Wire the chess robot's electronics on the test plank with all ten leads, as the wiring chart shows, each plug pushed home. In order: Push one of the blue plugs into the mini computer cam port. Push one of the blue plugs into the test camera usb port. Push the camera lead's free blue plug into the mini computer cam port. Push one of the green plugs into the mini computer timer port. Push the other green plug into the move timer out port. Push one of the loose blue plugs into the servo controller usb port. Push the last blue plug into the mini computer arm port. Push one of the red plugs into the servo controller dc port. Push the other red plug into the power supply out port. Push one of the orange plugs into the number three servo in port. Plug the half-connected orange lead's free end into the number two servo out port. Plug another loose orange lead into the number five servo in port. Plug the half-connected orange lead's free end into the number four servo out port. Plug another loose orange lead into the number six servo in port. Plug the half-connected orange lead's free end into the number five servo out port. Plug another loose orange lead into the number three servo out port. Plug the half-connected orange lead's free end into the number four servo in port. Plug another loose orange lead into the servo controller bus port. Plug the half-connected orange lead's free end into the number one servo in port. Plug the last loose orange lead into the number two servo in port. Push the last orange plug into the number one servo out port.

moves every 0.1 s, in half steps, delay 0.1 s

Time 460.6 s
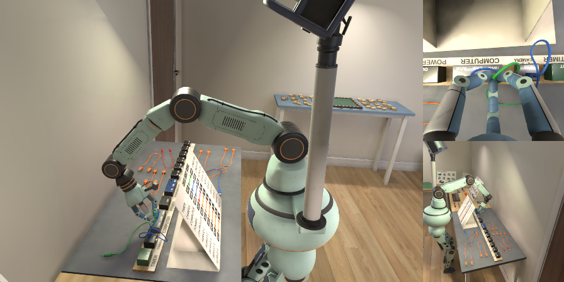C524 R448691491551586495448526419007t500487647i510508647m492504645e481579494

Rt500509496i491491494m506497497
R502502500t500512494i486489491m510495494
R502504500m511495494
R502506500t500512494
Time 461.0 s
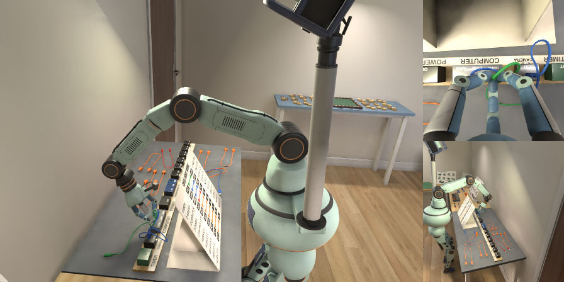C524 R449691491551586495448526419006t500488647i510508647m492504645e481579494

R502508500t500513494i484488490m511494494
Rt500514492i483487488m513494492
R502508500t500516492i481486487m514493491
R502508500t500516491i480486486m516492489
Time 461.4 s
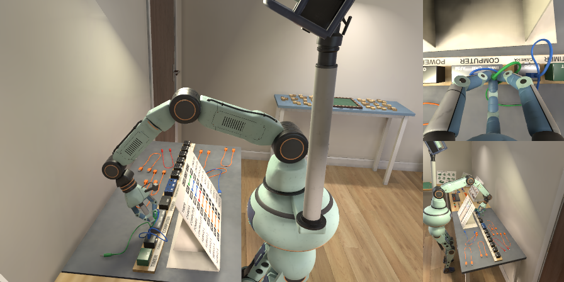C524 R448692491551586495448526419005t500488647i510508647m493503645e481580494

hold
hold
R502504500t500518490i478485484m518490487
R502506500t500519489i476484482m520489485
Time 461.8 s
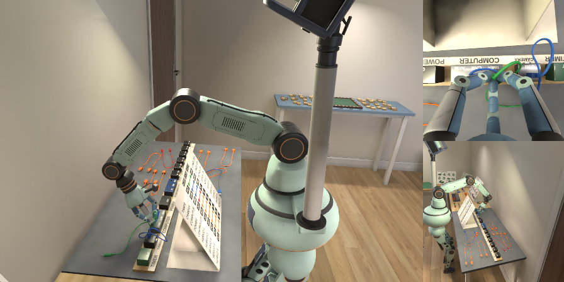C524 R448692491551586495448526419005t500489646i510508647m493503645e481580494

R502508500t500520489i476483482
R502508500
R502510500
R502512500
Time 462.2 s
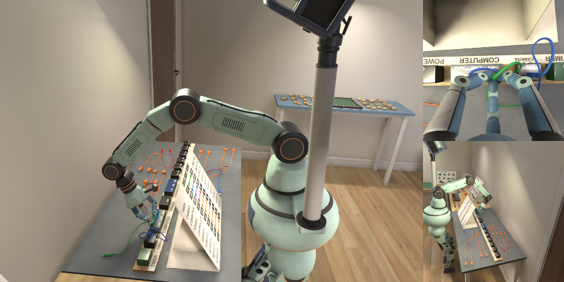C524 R448693491551586495448526419005t500489646i510508647m493503644e480581494

R502512500
R504514499
hold
hold
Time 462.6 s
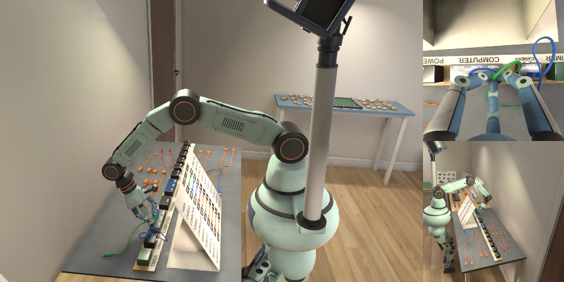C524 R448693491551586495448526419004t500488647i510507647m494502644e480581494

hold
R504512499501500506500
R504510501501500512500
R506508499502500516500
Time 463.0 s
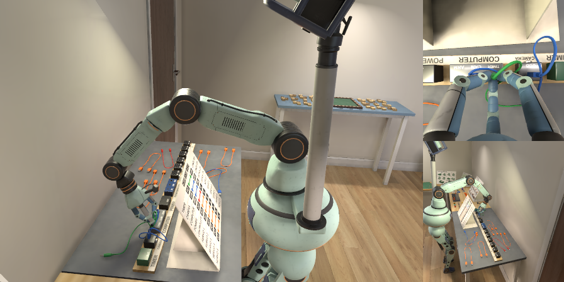C524 R448693491547588496447524419004t500488647i510507647m494502644e481578494

R506510499502500516500
R504510499501500512500
hold
R502512500500500502500
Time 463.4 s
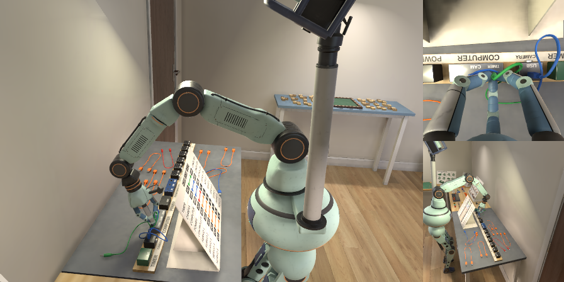C524 R449693491539592496445520419004t500489647i510508647m494502644e483573494

R500512500500500502500
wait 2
R502508500t500519489i476484483m517491487
R502506500t500518490i477485484m516492489
R502504500i478485485
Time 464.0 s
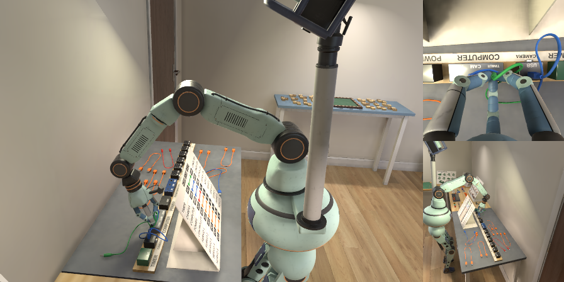C524 R449693491539592496445520419003t500489647i509508647m495502644e483573494

R500502500t500517490i479485485m515492489
R500502500t500517491i480485486m515492490
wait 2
Rt500514492i483487488m512494491
Rt500505496i493493494m503500497
Rt500495499i504500498m492506501
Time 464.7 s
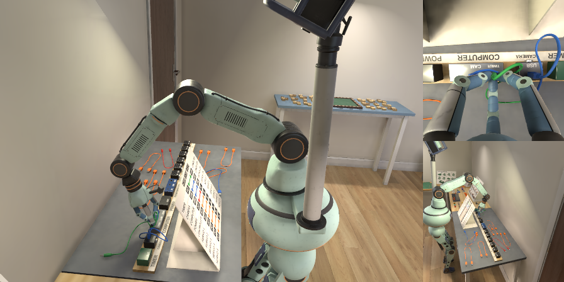C524 R449693491539592496445520419004t500488647i509508647m495502644e484573494

Rt500491500i508502500m488508503
Rt500491501i509502501m487509504
Rt500493501i508503501m492505502
Rt500495501i504502501m497502501
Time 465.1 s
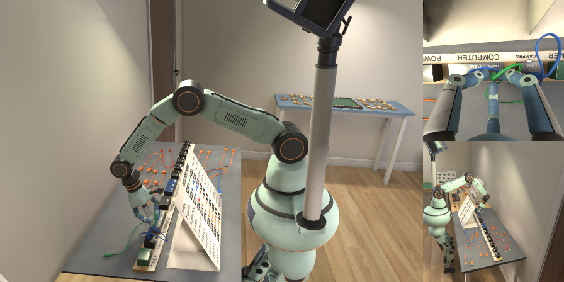C524 R448694491539592496445520419023t500480646i517509646m483510647e483573494

Ri501501501
hold
Ri499500500
R502498501501504504500t500499500
R504494501504512509500i499500500
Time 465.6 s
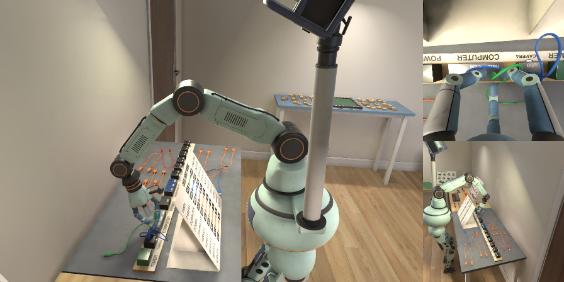C524 R448694491538592496444520419027t500478647i518510647m482511647e484572494

R506488501506524517500
R508484498508532525500t500500501
R510480500509538529500
R510478500511538530500
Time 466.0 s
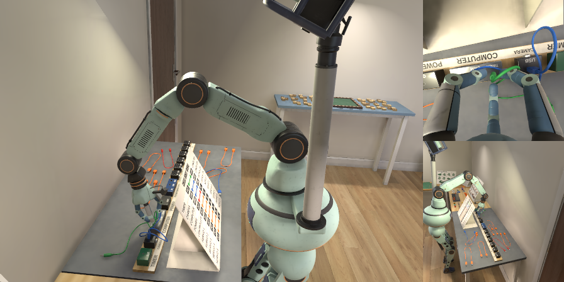C524 R449691491524597495427514433026t500478647i518510647m482511647e490561495

R508480498511538528500
R507484496508534527500t500500499
R506490499506524519500
R504496499502512510500t500501500
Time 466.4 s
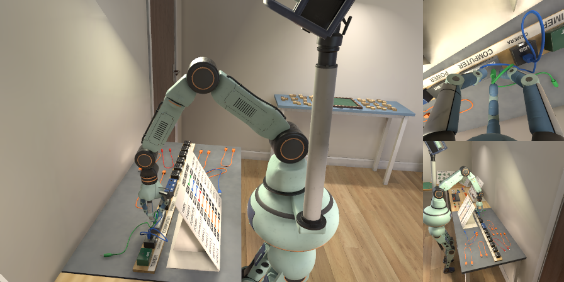C524 R451687491502600499411501455026t500479647i518510647m482511647e496552493

R502500500500504502500t500501500
hold
hold
R498502500499500496500t500505500i495497500m505497500
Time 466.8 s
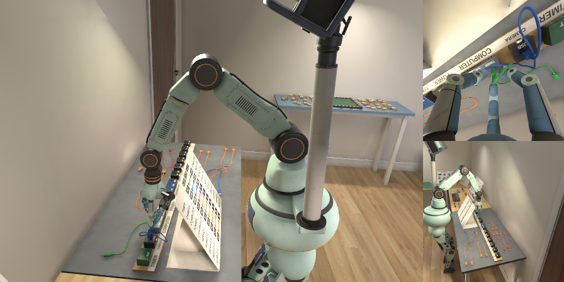C524 R451687491500600499409500458025t500480647i518510647m482511647e496551493

R496504501499500488500
R496504501498500484500t500505500i495497499m505497499
R498502500498500484500t500505500i495497499m505497499
R498502500499500488500t500502499i496498498m504498498
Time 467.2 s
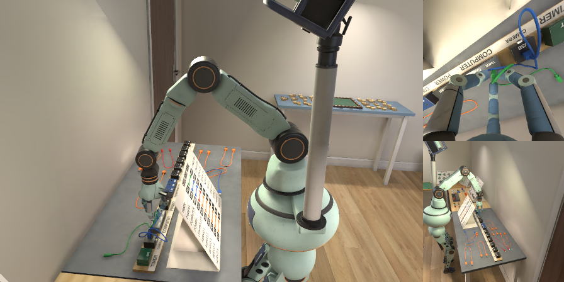C524 R450688491509600498409507458014t500485647i513507647m487508647e494555493

R500504500t500505497i492496496m508495496
R502506500t500502499i498499499m502499499
R500508500t500505499i495497498m505497498
R500508500t500507497i492495495m508495495
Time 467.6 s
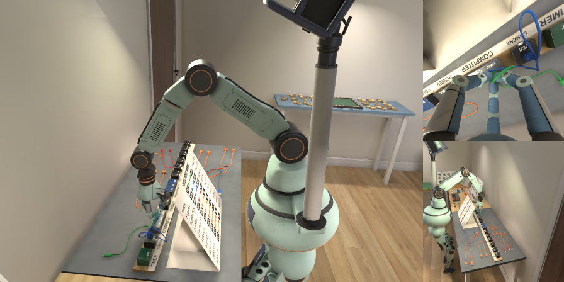C524 R451689491512599498410511458004t500489645i508505644m491505645e493556493

R500508500t500505498i494497497m506497497
R500510500t500506497i493496496m507496496
R502512500i492495496m508495496
R502514500t500508497i491495495m510495495
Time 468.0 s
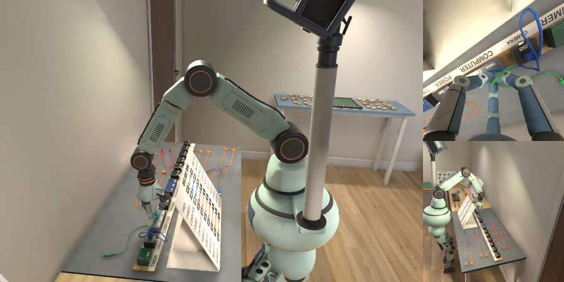C524 R450689491512599498410510458002t500491645i507504644m492504644e492557493

R502516500
R502516500
Rt500508496i490494494m510494494
hold
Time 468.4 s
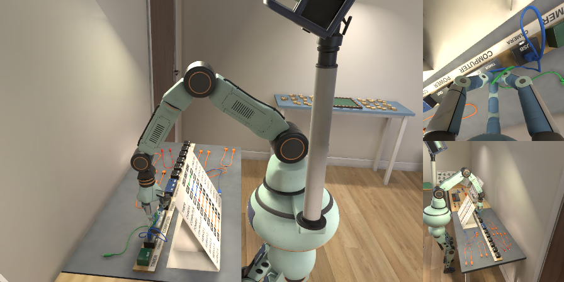C524 R450690491512599498410510458001t500491645i507504644m492505644e492557493

hold
R502502500t500505497i493496496m508495496
R502494500t500496499i502501499m499501499
R502494500t500485501i513507502m488507502
R502492500t500483502i516509503m485509502
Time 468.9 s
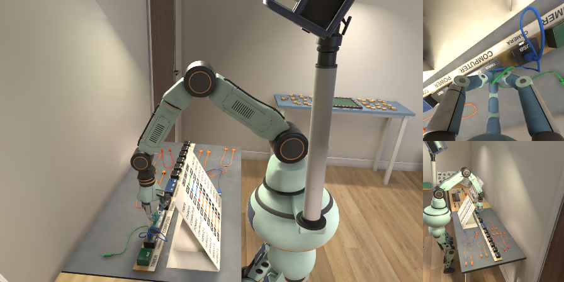C524 R450690491512599498410511458008t500486645i510506644m490506644e492557493

R500492500502508500500t500486502i515508503m486508503
R500492500502516500500i508504501m492504501
R500490500502526500500t500497500
R500484500504532499500t500498500m499500500
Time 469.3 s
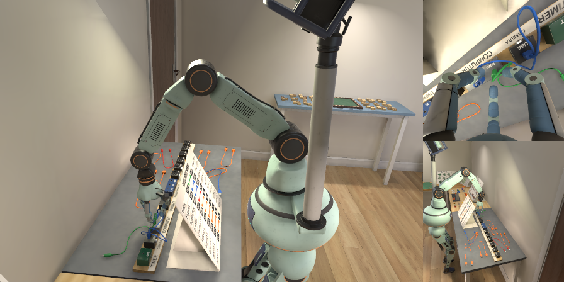C524 R450687491512599498406511469038t500473646i523513647m476513647e493555493

R500474500505536497500
R498464500505536497500
R498452500503530497500
R500446502504526499500t500501500
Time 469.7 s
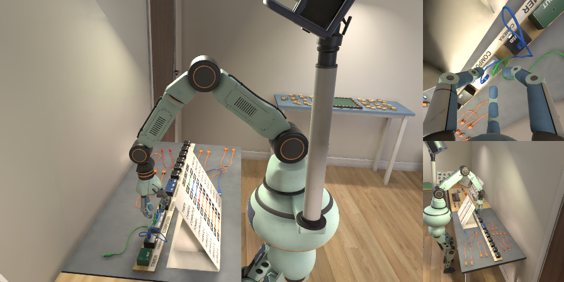C524 R450680491514599498401514494039t500472646i524513647m476513647e497551494

R500444502504524499500
R500448500504520499500
R500468500502512500500
R500490500
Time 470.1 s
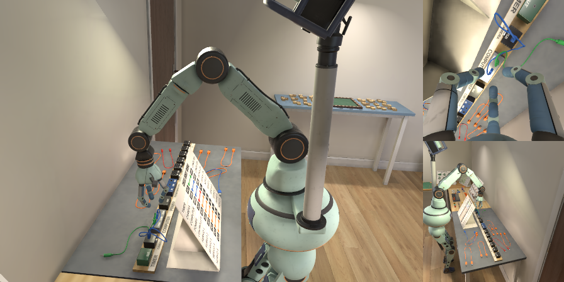C524 R451669491513599498401513509038t500473646i524513647m476513647e502545494

hold
hold
R494476493500502500500m501500500
R484460483500508500500t500503499i495498498m505497498
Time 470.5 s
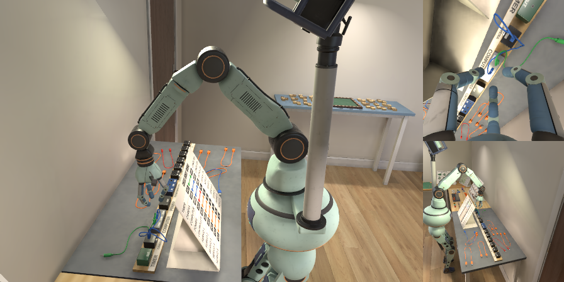C524 R450667491514599498401514510038t500473646i524513647m476513647e503544493

R462488462503518503500t500503500i497499500m503499500
R443530441503528505500t500503499i496498499m504498499
R435550431504536507500t500501501i500500501m500500501
R434552429505542511500t500502499i497498499m503498499
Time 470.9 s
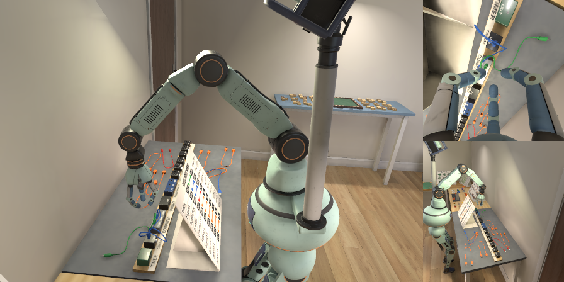C524 R439670480510599498405510529031t500476646i520512646m480512646e497551488

R437552431505546513500t500499501i501500501m499500501
R437552431503546512500t500499500m499501500
R434552429501546512500t500499501
R432552430501544512500m499501500
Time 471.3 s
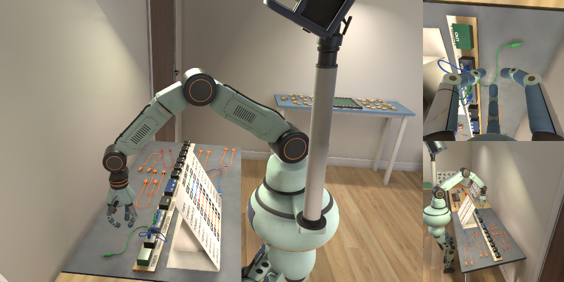C524 R425681464502600499420502559032t500476646i521512647m480512646e489564479

R437556433501538512500
R443560439498532511500
R465560463497520507500
R486556485499510504500
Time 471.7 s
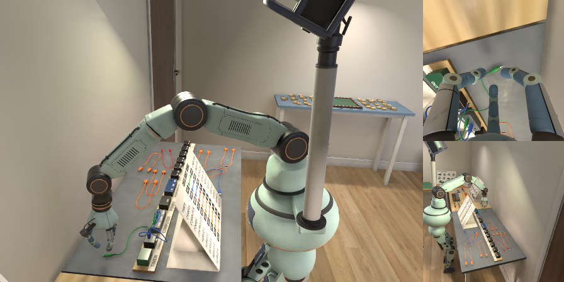C524 R413693452497600499436498576032t500476647i521512647m479512646e483581472

R495534497
hold
hold
hold
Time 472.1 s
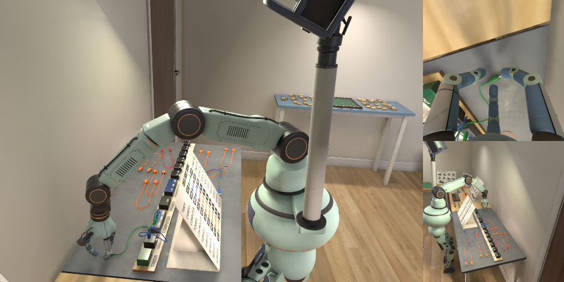C524 R413698452495600499437498577032t500476647i521512647m479512646e483584472

Rt500502501i502501500m502499501
hold
Rt500502501
Rt500504500i502501500m502499501
Rt500504499i502501499m502499500
Rt500505499i502501499m502498500
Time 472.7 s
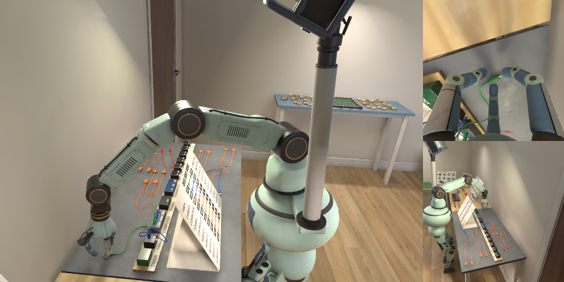C524 R413698452495600499437498577030t500479648i523513647m481511648e483584472

Rt500504499i502502500m503498499
Ri503502500m503498499
Ri503502501m503498500
Rt500501500i503502500m503498499
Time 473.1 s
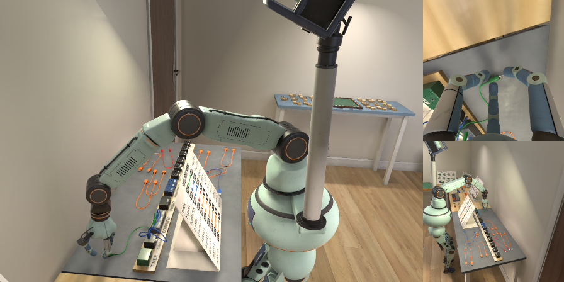C524 R413698452495600499437498577026t500484647i526515646m485509647e483584472

Ri503502500m502499500
Ri503502500
R503502503i503502500
R517508521i504502500
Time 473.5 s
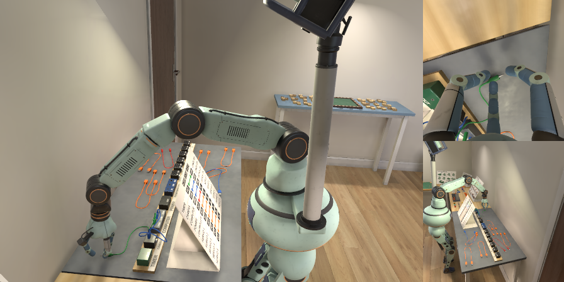C524 R413698452495600499437498577027t500485647i529517646m486508647e483583472

R529516536500502502500
R523520529
R512522516
R503520505
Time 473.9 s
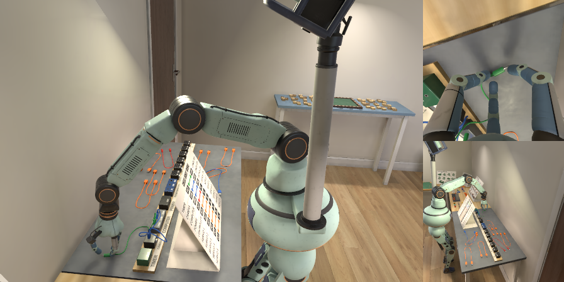C524 R417702458494600499437497578029t500485647i532519646m486508647e483581474

R500516502
R500512500
R500508500
R502504500
